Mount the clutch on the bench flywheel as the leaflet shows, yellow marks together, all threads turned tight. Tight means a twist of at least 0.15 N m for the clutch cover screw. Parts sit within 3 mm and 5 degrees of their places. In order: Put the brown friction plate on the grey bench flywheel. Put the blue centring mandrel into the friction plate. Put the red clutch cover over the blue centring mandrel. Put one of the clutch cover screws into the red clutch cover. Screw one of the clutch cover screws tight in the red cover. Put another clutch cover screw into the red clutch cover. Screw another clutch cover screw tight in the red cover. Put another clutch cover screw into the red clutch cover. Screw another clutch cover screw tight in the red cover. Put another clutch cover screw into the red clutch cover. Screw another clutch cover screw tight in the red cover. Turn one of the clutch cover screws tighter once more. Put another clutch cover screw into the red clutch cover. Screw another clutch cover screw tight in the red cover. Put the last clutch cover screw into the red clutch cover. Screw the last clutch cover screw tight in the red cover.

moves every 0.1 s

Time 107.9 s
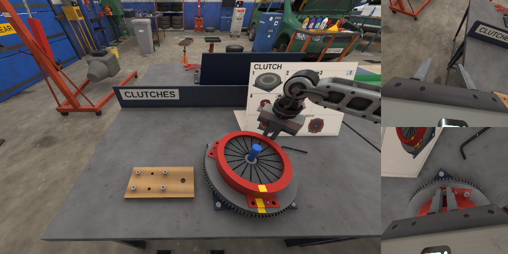C544 R570591327500600500577500436012e618533273 L368552307494564576600500508060e380541198 E500544

hold
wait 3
R500500500500500500510
R500500500500500500507
hold
hold
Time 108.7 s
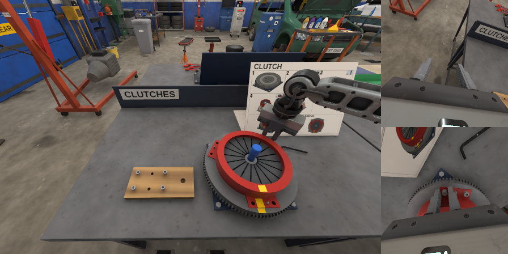C544 R570591327500600500577500436019e618533273 L368552307494564576600500508060e380541197 E500544

R503501503500501500500
R508502509500504500500
R508503513500506500500
R500502512500506500500
R492500506500505500482
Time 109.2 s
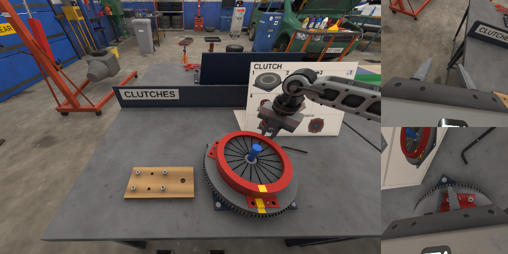C544 R572592331500600500572500431019e617533275 L368552307494564576600500508060e380541197 E500544

R489500497500503500500
R496500489
R508500482
R515500480
R513500487
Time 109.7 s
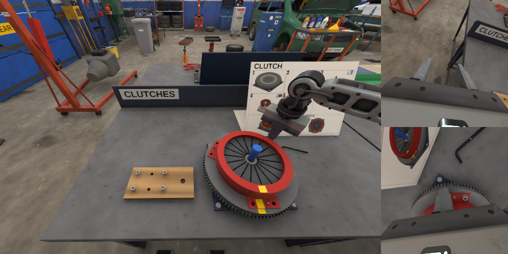C544 R574592327500600501570501428000e619533271 L368552307494565576600500508060e380541197 E500544

R503500502
R491500515
R485501514
R486500503
R495500491
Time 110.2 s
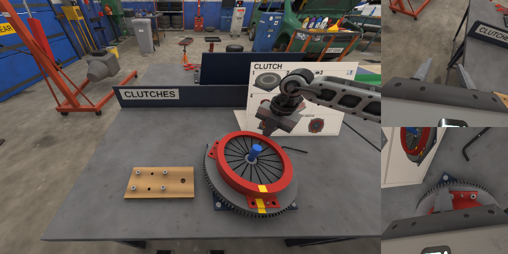C544 R570592331500600500570500429000e616533275 L368552307494565576600500508060e380541197 E500544

R507500482
R515500480
R514500486
R503500501
R492500515
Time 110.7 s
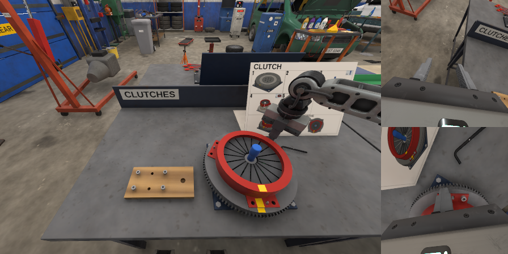C544 R574592329500600500570500429000e619533271 L368552307494564576600500508060e380541198 E500544

R485500514
R486500502
R495500491
R508500482
R515500480
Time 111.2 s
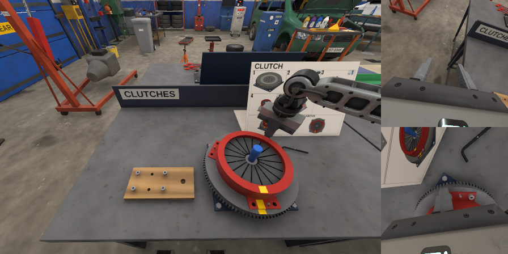C544 R571592329500600502570502429000e618533272 L368553306494565576600500508060e380541196 E500544

R515500485
R503500502
R491500515e491497514
R485500514
R486500502
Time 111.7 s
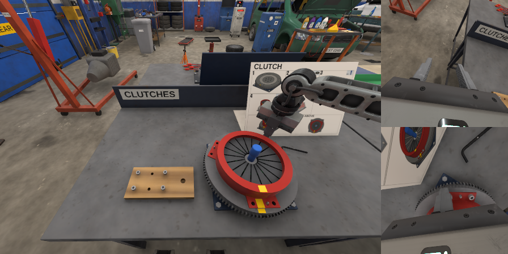C544 R571592331500600500570500429000e617533275 L368553307494565576600500508060e380541197 E500544

R495500491
R507500482
R515500479
R513500487
R503500502
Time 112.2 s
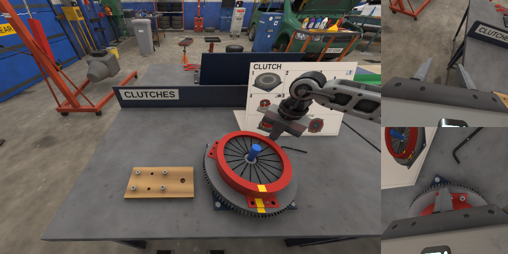C544 R575592327500600501570501429000e620533271 L368552307494564576600500508060e380541198 E500544

R491500515
R485501514
R486500503
R495500491
R507500482
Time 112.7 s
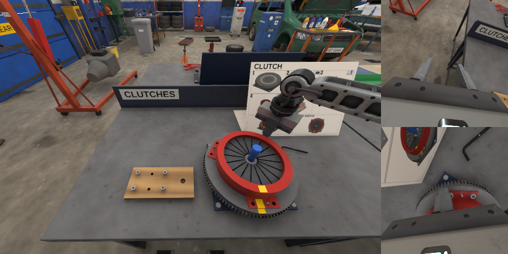C544 R570592330500600502570501429000e617533274 L368553306494565576600500508060e380541197 E500544

R515500480
R514500487
R503500502
R491500515
R485500514
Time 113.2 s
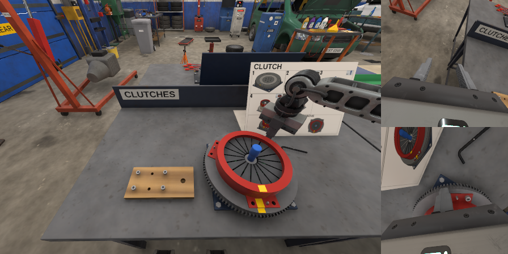C544 R573592330500600500570500429000e618533273 L368552307494564576600500508060e380541197 E500544

R486500502
R495500491
R508500482
R516500480
R515500486
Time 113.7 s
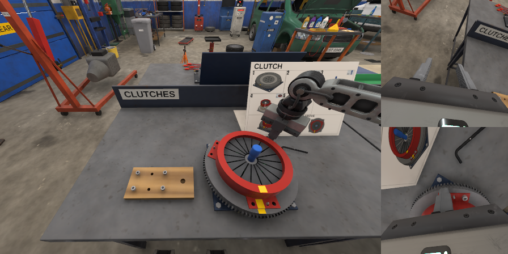C544 R574592327500600501570501428000e619533271 L368552307494564576600500508060e380541197 E500544

R503500503
R492500515
R485500513
R485500502
R495500491
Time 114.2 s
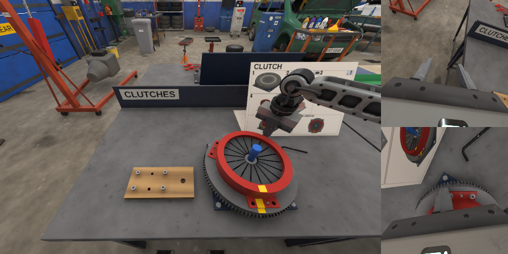C544 R571592331500600500570500429000e616534275 L368552307494565576600500508060e380541197 E500544

R507500483
R514500480
R518501484
R517501490495497498500 L502497497
R512502496495490496500e497497505 L503497498
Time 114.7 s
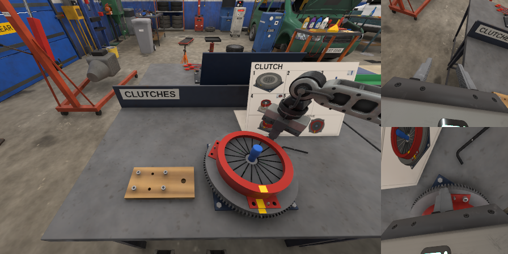C544 R575592328499600501572502431000e619534271 L368552307494564576600500508060e380541198 E500544

R496499507498487499526e493497511
R492500507498492499500e495498508 L498502501
hold
hold
R500500500500500500500
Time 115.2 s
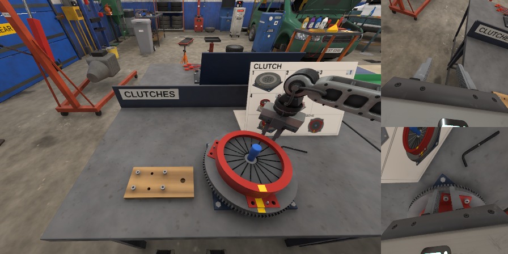C544 R573592330500600500579500439026e617533274 L368552307494564576600500508060e380541198 E500544

hold
R500500500
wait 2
R496500495500501500494
R493500491
R494500492
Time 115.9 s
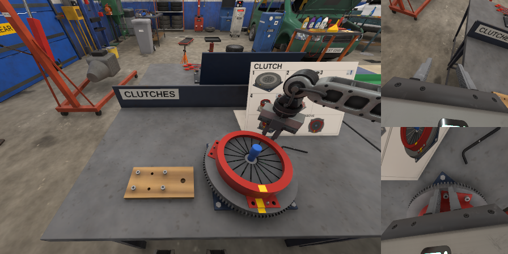C544 R571592328500600500579500438020e618533273 L368552307494564576600500508060e380541197 E500544

R497500495
R498500498
hold
hold
R500500500500500500480
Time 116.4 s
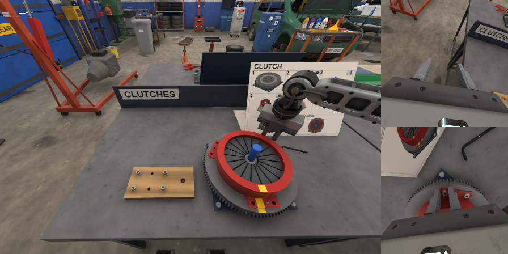C544 R571592327500600500579500438020e618533273 L368552307494564576600500508060e380541197 E500544

hold
hold
hold
R500500500500502500500
R500500500500508500500
R500500500500515500500
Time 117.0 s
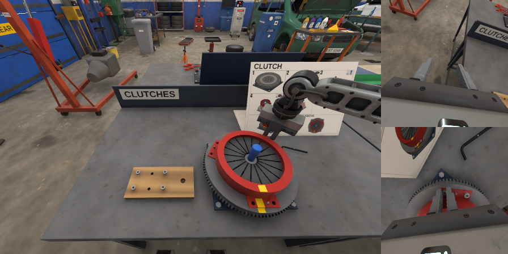C544 R571591327500600500576500434011e618533273 L368552307494564576600500508060e380541197 E500544

R500500500500519500500
R500500500500521500500
R500500500500521500500
R500500500500519500500
R500500500500513500500
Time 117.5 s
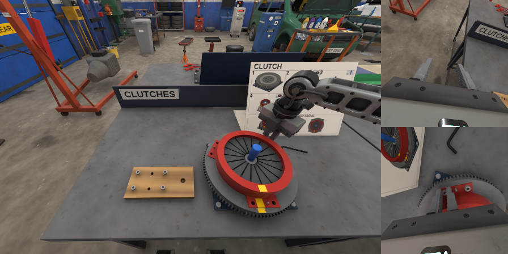C544 R571591327500600500549500413012e618533273 L368552307494564576600500508060e380541198 E500544

R500500500500505500510
hold
hold
hold
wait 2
R506491505502494497500
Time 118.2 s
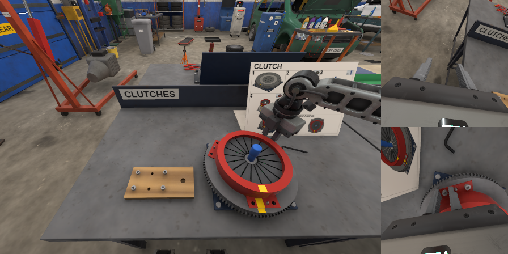C544 R571591327500600500545500411022e618533273 L368552307494564576600500508060e380541197 E500544

R513481510505486493500
R519473508510474488500
R523470501514465484538
R524467496518462484500
R522465493520461487500
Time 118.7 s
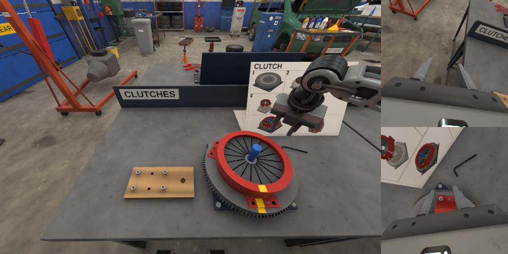C544 R581578329516596525582501443055e623529265 L368552307494565576600500508060e380541197 E500544

R519464491522460490500
R517464490523460493500
R515466490523462497500
R513467489521463500500
R510471490518469502500e497505438
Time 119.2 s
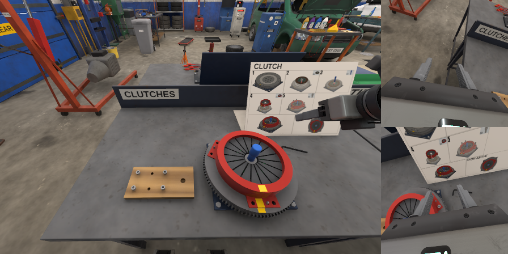C544 R589559323492575565599501511060e631528226 L368552307494564576600500508060e380541198 E500544

R508476493515476503500e494508457 Le500502501
R505486497509486502500
hold
R500500500501499500500
hold
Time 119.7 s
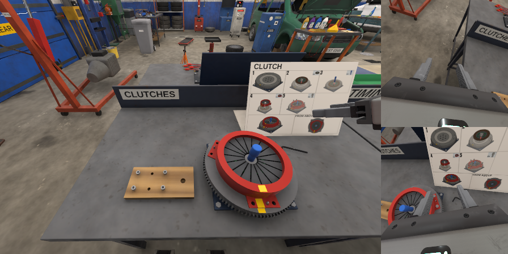C544 R592552321474564572594500534060e629530215 L368552307494564576600500508060e380542198 E500544

hold
R500501500
B495500492
B486500477
R501499498 B476501459
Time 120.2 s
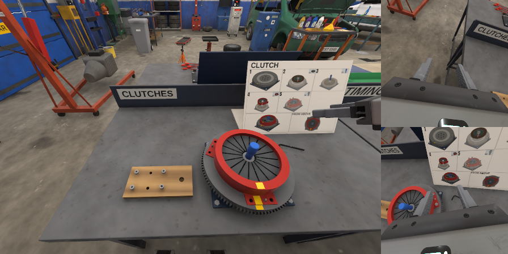C544 R592553321474564572594500534060e629530214 L368553307494565576600500508060e380542197 E500544

R501499497500500500500 L501499499 B467502445
R501499498 B462502436
B460502433
B462502435
L500500501 B466502443
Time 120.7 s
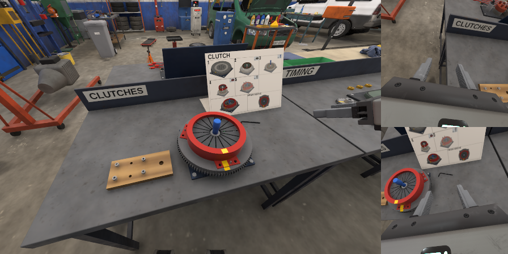C544 R592552321474564572594500534060e629530209 L368552307494565576600500508060e379542199 E500544

B474502456
L499501500 B484501472
R499501502 B494500488
R498501503 L499500500
R499501502
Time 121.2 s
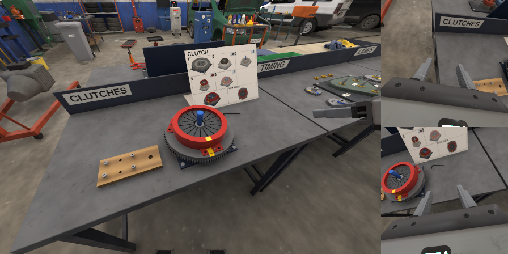C544 R592552321474564572594500534060e629530215 L368552307494565576600500508060e380542198 E500544

hold
hold
hold
hold
R516500494500505500500 L514507500496503500468
R534500488500510500500 L530514501492507500500
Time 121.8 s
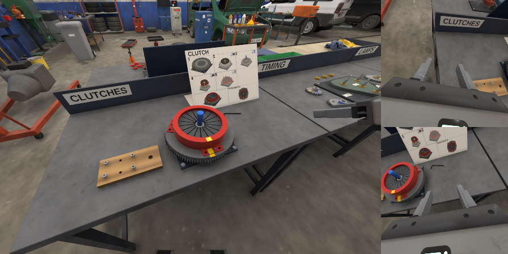C544 R594552320476564573595500531060e629530213 L370553307495566575600500507048e380541198 E500544

R551500483500515500500 L545520501488511500500
R560500480500517500500e488505468 L553525501485513500500e490490519
R563499479500518499500e487505471 L558528501483515501500e487489527
R560499479500518499500e489504478 L559528501483515502500e486486535
R549500483500515500500 L560528500483515503500e487484545
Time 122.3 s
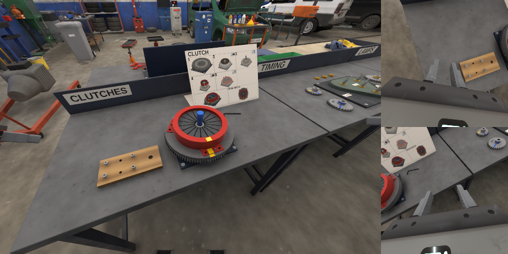C544 R621552311496564577600500505060e623532197 L395565307508582557599500485028e374535210 E500544

R536500487500511500500 L559528500483515504500
R520500493 L558527500483515505500
L557527500484515505500
R501500500500501500500 L557526500484515506500
L557526500485515507500e517490581
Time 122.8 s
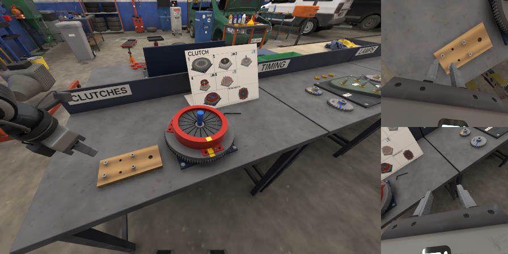C544 R634552306507564576600500491060e622532194 L429581307511597523590500456028e372527244 E500544

L555525501486514508500e527491581
L550524501487513508500e536495575
L539522500490511506500
L527519500494508504500
R499500500 L514516500497504502500
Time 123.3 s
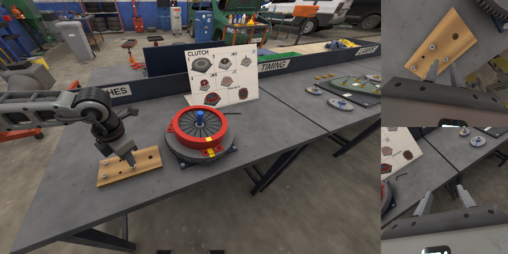C544 R634552306507564576600500491060e621532194 L452594307501600501579500438028e387526277 E500544

L505512500
L501507500
L500502500
hold
hold
hold
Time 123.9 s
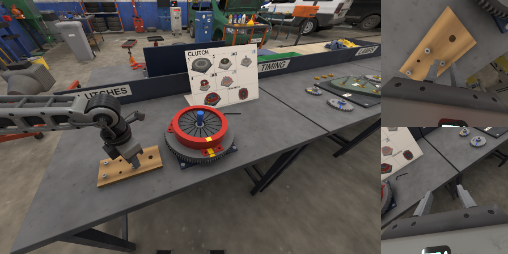C544 R634552306507564576600500491060e622532194 L454597307500600500578500437028e389528279 E500544

L498507501500501500500
L497513501500502500500
L498513501
L500508501
L500504500
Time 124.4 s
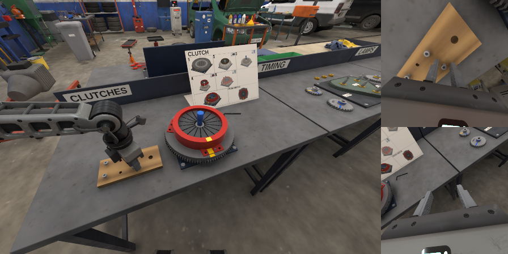C544 R634552306507564576600500491060e622532194 L453602308500600500577500436028e389530279 E500544

hold
L500500500
L500500500500500500472
hold
hold
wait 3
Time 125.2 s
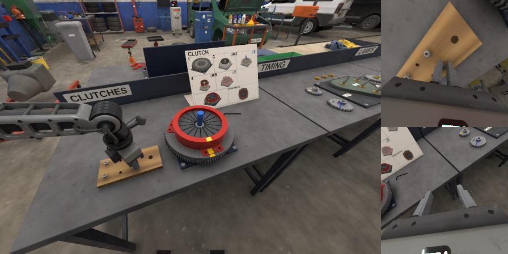C544 R634552306507564576600500491060e622532194 L453602308500600500577500436011e389530279 E500544

L500494500
L500489500
L500485500500502500500
L503483500500505500500
L514478502500511500500
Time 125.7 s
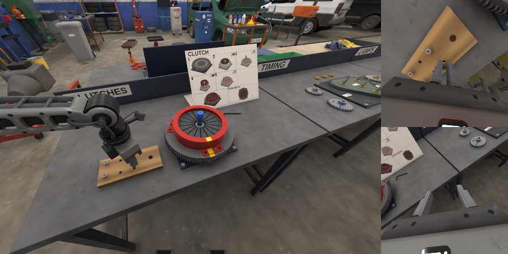C544 R634552306507564576600500491060e622532194 L453597308500600500576500435011e388528279 E500544

L529475504500517500500e520487521
L545475507500523501500e533485532
L555477508500526500500e544486536
L560478508500527500500e550486534
L560477508500527500500
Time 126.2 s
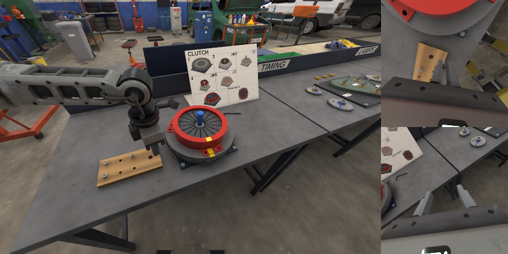C544 R634552306507564576600500491060e622532194 L477583311500600500541500409011e407520294 E500544

L561478508500527500500
L561479509500527499500
L562484509500527499500
L562489509500527500500
L562494508500526500500
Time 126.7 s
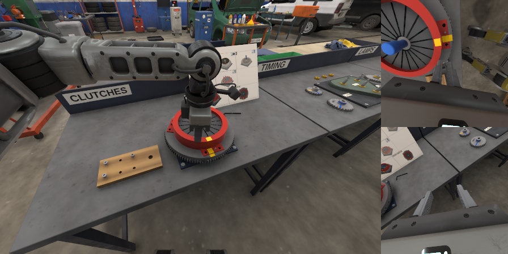C544 R634552306507564576600500491060e622532194 L510573316499600499492499400011e439517304 E500544

L557498508501524499500
L541509507501518499500
L523520506501511499500
L509527505
L501528503
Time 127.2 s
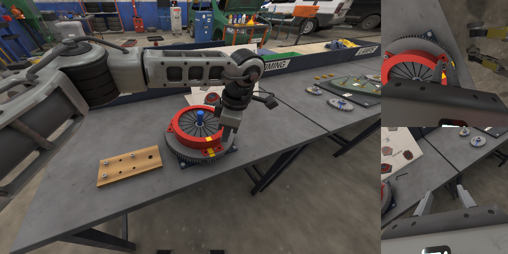C544 R634552306507564576600500491060e622532194 L529580319500600500465500406011e458521304 E500544

L499523502500500500500
L498515501
L499507501
hold
hold
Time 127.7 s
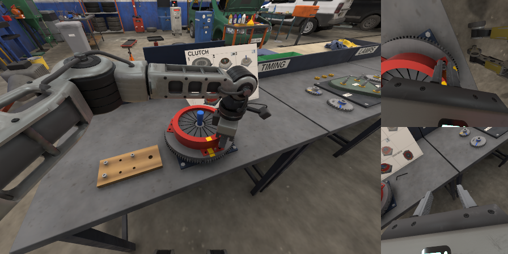C544 R634552306507564576600500491060e622532194 L528587320500600500465500406011e458525304 E500544

hold
L500500500
L500501500
L501503500
L501505500
L500506500
L499506500
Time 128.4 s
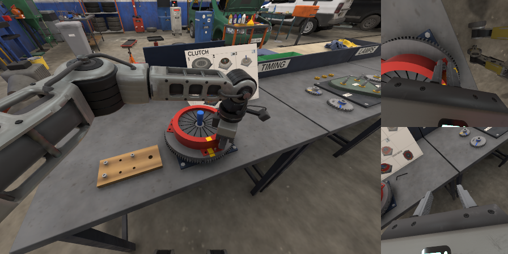C544 R634552306507564576600500491060e622532194 L528589320500600500465500406011e458526304 E500544

L500505500
L500505500
L500505500
L500500500500500500500
hold
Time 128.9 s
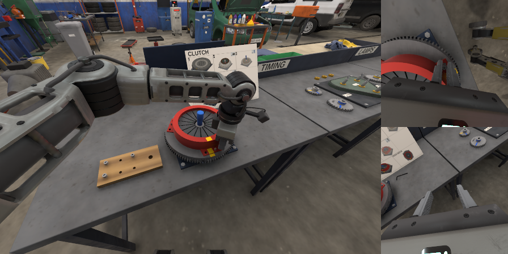C544 R634552306507564576600500491060e622532194 L528589320500600501465501406011e458526304 E500544

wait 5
L500501500
L500503500
L500504500
L500505500499500500500
L500504500
hold
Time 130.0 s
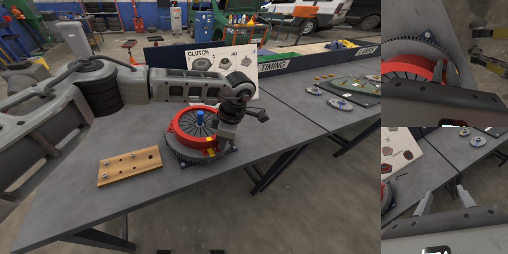C544 R634552307507564576600500491060e622532195 L528590320500600501465501406011e458527305 E500544

L499504500
L500504500
L501504501
L501504500
L500504499
hold
L499503499
hold
L498504499
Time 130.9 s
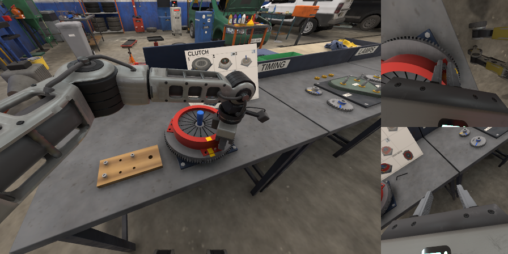C544 R634552306507564576600500491060e622532195 L528590320500600501465501406011e458527304 E500544

L498504500
hold
L498504501
L499504502
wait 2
L500504502
L501504502
hold
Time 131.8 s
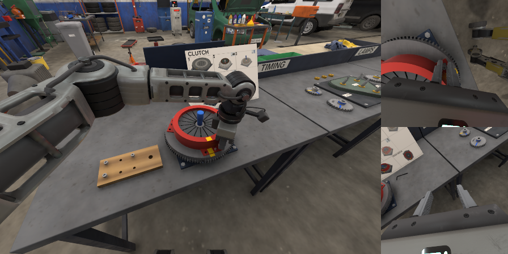C544 R634552307507564576600500491060e622532195 L528590320500600500465500406011e459527305 E500544

L502504501
L502504500
L502503499
hold
L502504498
L502504497
L501503496
L500503496
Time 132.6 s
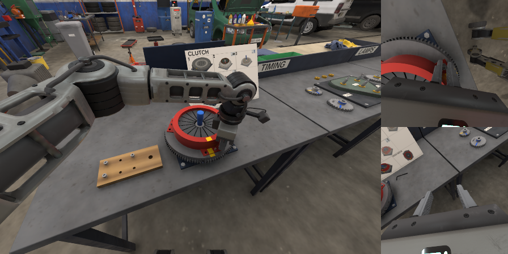C544 R634552306507564576600500491060e622532194 L528590319500600500465500406011e459527304 E500544

L499503498
L501502499
L501502499
L501502499
L501503499500500500500
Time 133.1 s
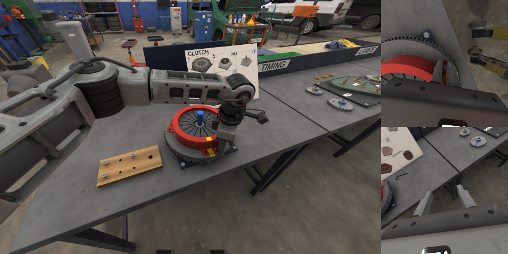C544 R634552306507564576600500491060e622532194 L528591319500600500465500406011e459527304 E500544

L501504499
hold
L500505500500501500500
hold
L500504500500500501500
hold
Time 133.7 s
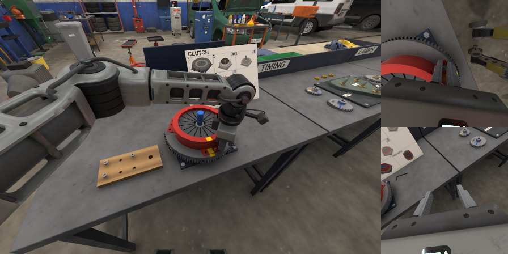C544 R634552307507564576600500491060e622532195 L528591320499600501465500407011e459527304 E500544

L499503500500500501500
L500500500500500500500
hold
hold
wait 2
L500500500500500500510
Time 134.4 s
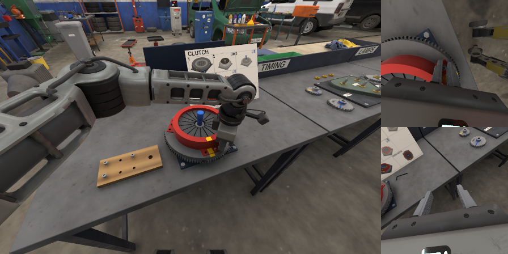C544 R634552306507564576600500491060e622532194 L528591319499600501465500406014e459527304 E500544

L500500500500500500507
hold
L504501500500502500500
L510503498500505500500
L511503500500507500500
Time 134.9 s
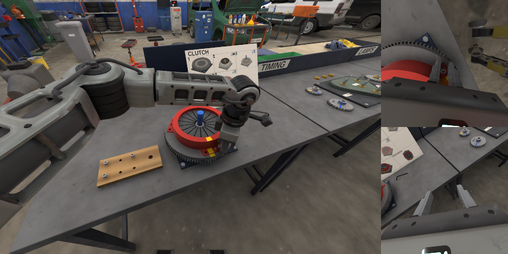C544 R634552306507564576600500491060e622532194 L530591319499600501462500408018e461527304 E500544

L507501507500507500482
L499500509500505500500
L491500507
L487500496
L484500484
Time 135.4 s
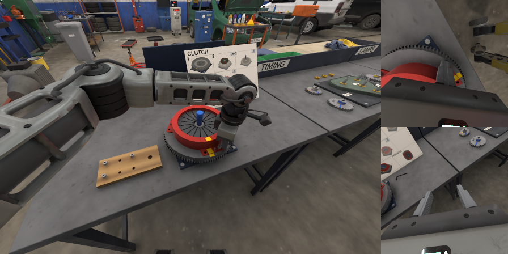C544 R634552306507564576600500491060e621532194 L530592319501600501455501411000e460528304 E500544

L488500481
L497500491
L507500506
L511500517
L504500517
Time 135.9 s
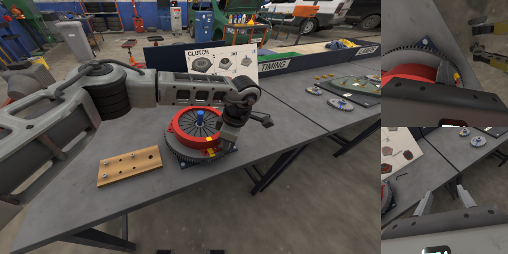C544 R634552306507564576600500491060e621532194 L531592320499600501455500411000e462528304 E500544

L494500511
L488500496
L484500484
L488500481
L496500491
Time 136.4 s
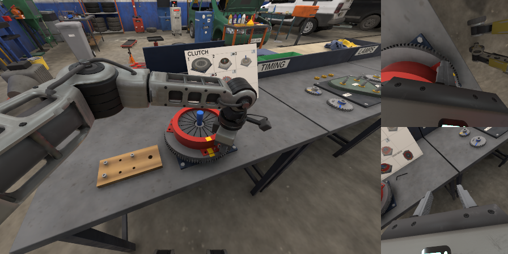C544 R634552307507564576600500491060e621532195 L529592316500600501455501411000e458528305 E500544

L507500505
L512500517
L505500517
L494500511
L487500496
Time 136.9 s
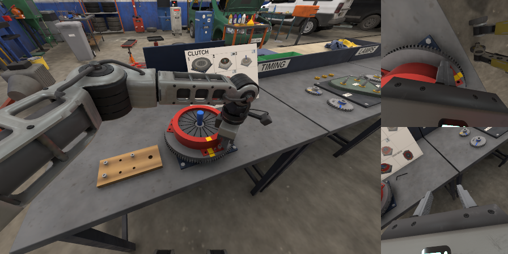C544 R634552306507564576600500491060e621532194 L531592322500600501455501411000e462528304 E500544

L484500483
L488500478
L496500489
L507500505
L512500517
